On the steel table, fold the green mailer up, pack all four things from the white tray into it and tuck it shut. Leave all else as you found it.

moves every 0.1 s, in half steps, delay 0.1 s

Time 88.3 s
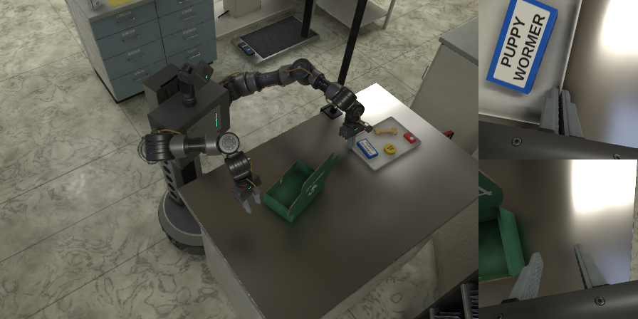C553 R511819430527593476434500425044e429759455 L628854530513597478415500448003e571789586

hold
L489500505500504500500
L471502511500510500500
L450502520500516500500
L435502526500522500500
L427502531500526502500
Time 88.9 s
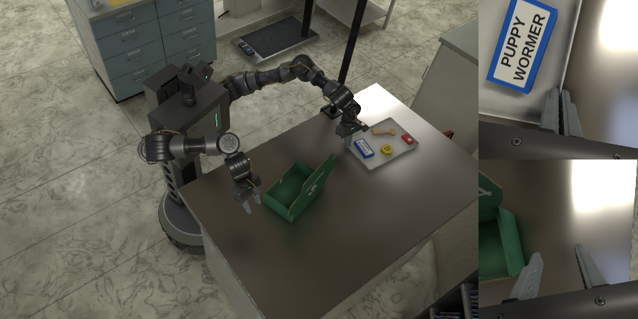C553 R511820430527593476434500425044e429759455 L623854532512597478412501453002e571788593

L421502531500528502500
L415500534500530502500
L412500537500532502500
L412500539500534502500
L414500538500534502500
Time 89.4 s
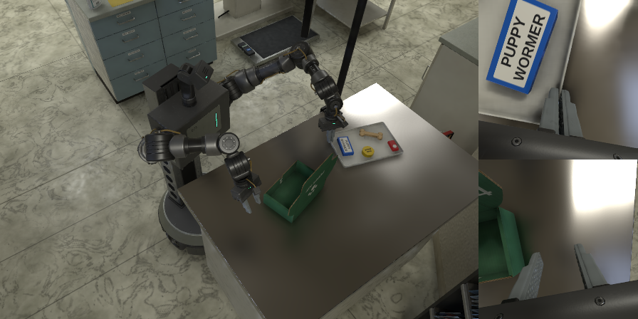C553 R511820430527593476434500425044e429759455 L603855540507597475403501477002e571786613

L418500536500532502500
L423500533500532502500e490498550
L431500530500530502500
L441500525500526502500
L460500517500518502500
